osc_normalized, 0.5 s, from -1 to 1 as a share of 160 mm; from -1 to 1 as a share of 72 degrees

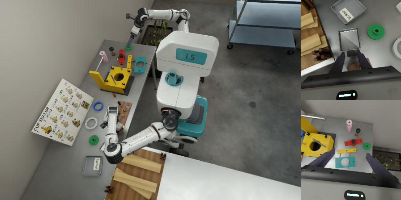R 484 -381 284, 50 0 -87, 0 -100 0, 128. L 432 329 33, 11 42 -90, 97 -26 0, 49. Base. Camera -16 530 1209, 20 -42 -89, -96 -27 -9

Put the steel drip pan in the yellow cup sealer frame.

[0.000, 0.000, 0.000, 0.000, 0.000, 0.000, -1.00, -0.002, 0.001, -0.062, 0.000, 0.000, 0.000, 0.24, 0.000, 0.000, 0.000]
